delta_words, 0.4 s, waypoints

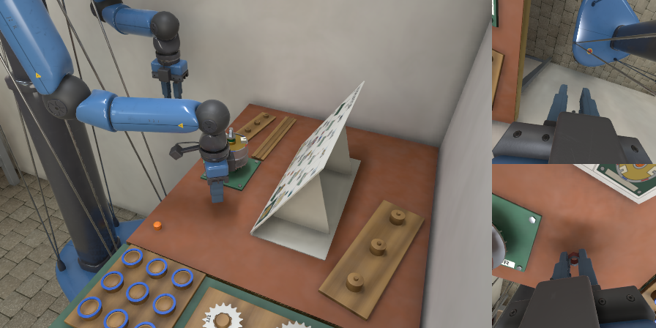R -65 664 722, 1 100 0, 20 0 -98, 18. L -217 589 1068, 0 100 0, -96 0 27, 24. Base. Camera 704, 1 62 79, 100 -1 0

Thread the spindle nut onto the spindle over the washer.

R right 20 up 70 away 50 ccw 10 close 18 L right 0 B500500500
